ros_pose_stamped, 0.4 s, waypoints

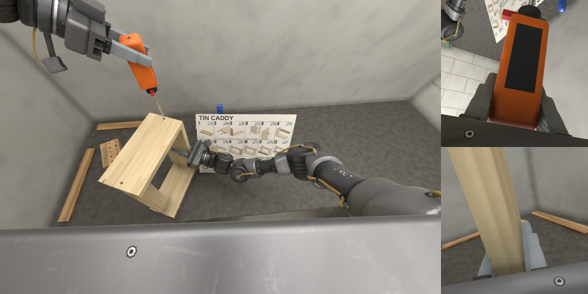R 478 172 183, 34 94 6, 94 -34 -1, 18. L 482 155 570, 27 -72 -64, 94 34 0, 42. Base. Camera 117 -2 764, 53 -2 -85, -3 -100 0
right_pose: {position: {x: 0.4778, y: 0.1724, z: 0.1832}, orientation: {x: -0.563, y: -0.390, z: -0.595, w: 0.420}}
right_gripper: {position: 0.0178}
left_pose: {position: {x: 0.4816, y: 0.1554, z: 0.5696}, orientation: {x: 0.518, y: 0.741, z: -0.244, w: 0.350}}
left_gripper: {position: 0.0418}
base: {forward: 0.0000, left: 0.0000, turn_left: 0.000}

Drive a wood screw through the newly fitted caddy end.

right_pose: {position: {x: 0.4777, y: 0.1721, z: 0.1823}, orientation: {x: -0.571, y: -0.381, z: -0.588, w: 0.429}}
right_gripper: {position: 0.0000}
left_pose: {position: {x: 0.4827, y: 0.1554, z: 0.5636}, orientation: {x: 0.520, y: 0.741, z: -0.243, w: 0.348}}
left_gripper: {position: 0.0319}
base: {forward: -0.0001, left: 0.0000, turn_left: 0.000}
